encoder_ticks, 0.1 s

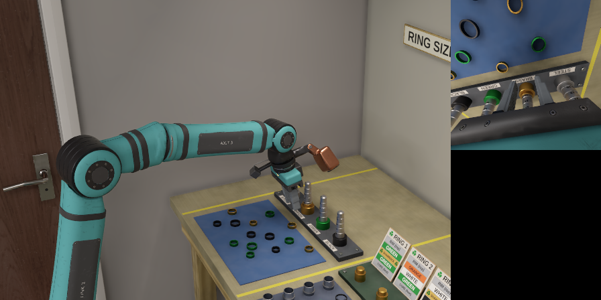R joints -16 9 95 -3 65 15, 764 183 52, 21 0 -98, -3 100 0, 36. Camera 71 -1310 999, 29 86 -43, 94 -33 -4
1871,2146,3127,2011,2783,2218,36

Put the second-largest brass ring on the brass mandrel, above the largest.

1827,2096,3190,2001,2775,2265,36
